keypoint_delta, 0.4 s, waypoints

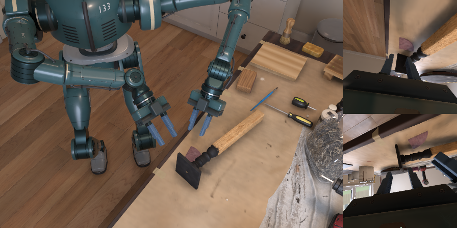R -14 863 635, 51 59 -62, 73 8 68, 42. L 82 893 690, -32 82 -49, 83 -1 -55, 34. Camera 986, 0 76 65, 100 0 0

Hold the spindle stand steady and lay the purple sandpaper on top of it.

R519523481504495498503495499 L495531491499498497499498498
